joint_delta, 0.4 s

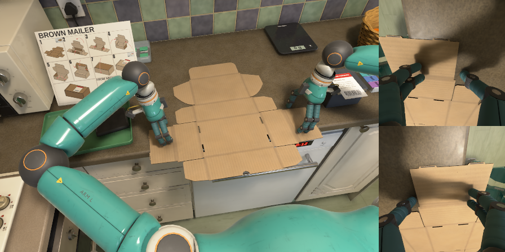R joints 137 82 -104 107 -58 75 46, 474 -211 964, -5 21 -98, -100 -1 5, 97, tips 0 -57 145, 12 57 147, -12 56 147. L joints 110 80 -69 102 -67 89 50, 492 224 964, -6 -20 -98, 100 1 -7, 69, tips 0 43 145, 12 -46 147, -12 -40 147. Torso joints 392. Base. Camera -15 184 1617, 62 -5 -79, -14 -99 -5

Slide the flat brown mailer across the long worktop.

R517497489487519511495486t500510500i500492500m500490500 L506496502506503501512519t500512501i500486500m500488500 B500500500
